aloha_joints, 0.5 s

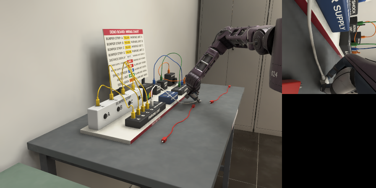R joints -11 94 -39 103 42 -81 93, 194 -576 13, -61 -20 -77, 33 -94 -2, 3, tips 12 28 105, 13 51 107, 5 36 63, -8 34 55, -18 33 50. Torso joints 672. Base. Camera 594 680 396, -6 -96 -26, -100 7 -1
[-0.185, 1.642, -0.685, 1.800, 0.736, -1.410, 1.628, 0.04, 0.012, 0.028, 0.105, 0.013, 0.051, 0.107, 0.005, 0.036, 0.063, -0.008, 0.034, 0.055, -0.018, 0.033, 0.050, 0.672, 0.000, 0.000, 0.000]

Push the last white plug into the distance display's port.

[-0.185, 1.642, -0.685, 1.800, 0.736, -1.409, 1.628, 0.00, 0.013, 0.042, 0.100, 0.015, 0.037, 0.101, 0.005, 0.036, 0.059, -0.008, 0.034, 0.052, -0.017, 0.033, 0.047, 0.671, 0.000, 0.000, 0.000]
